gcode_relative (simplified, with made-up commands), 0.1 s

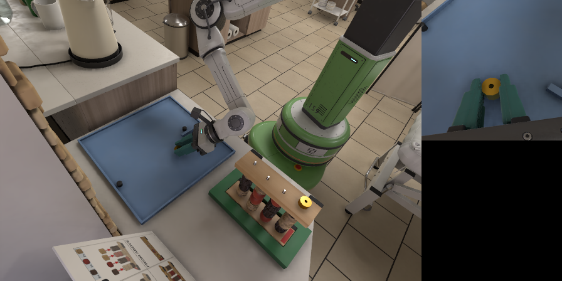R 814 70 753, 67 -35 -65, -47 -88 0, 24. Base. Camera 1004 497 1366, -38 -52 -77, -88 47 11

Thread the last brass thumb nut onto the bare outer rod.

G91 G1 X-0.2 Y0.1 Z-2.3 A0.2 B0.0 C0.0 S38.0
